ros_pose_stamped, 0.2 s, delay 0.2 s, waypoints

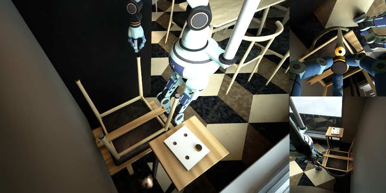R 247 -194 151, 0 0 -100, -46 89 0, 25, tips 0 -18 146, 20 11 146, -18 11 146. Base. Camera 619 564 740, -29 -53 -79, -86 51 -2
pose: {position: {x: 0.2471, y: -0.1935, z: 0.1511}, orientation: {x: -0.235, y: 0.972, z: 0.000, w: 0.001}}
gripper: {position: 0.0251}
thumb: {thumb_x: 0.0000, thumb_y: -0.0176, thumb_z: 0.1457}
index: {index_x: 0.0198, index_y: 0.0109, index_z: 0.1455}
middle: {middle_x: -0.0185, middle_y: 0.0106, middle_z: 0.1456}
base: {forward: 0.0000, left: 0.0000, turn_left: 0.000}

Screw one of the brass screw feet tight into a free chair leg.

pose: {position: {x: 0.2438, y: -0.1930, z: 0.1362}, orientation: {x: -0.233, y: 0.973, z: -0.002, w: 0.000}}
gripper: {position: 0.0112}
thumb: {thumb_x: 0.0000, thumb_y: -0.0058, thumb_z: 0.1399}
index: {index_x: 0.0030, index_y: 0.0012, index_z: 0.1368}
middle: {middle_x: -0.0026, middle_y: 0.0011, middle_z: 0.1369}
base: {forward: 0.0001, left: -0.0003, turn_left: 0.000}
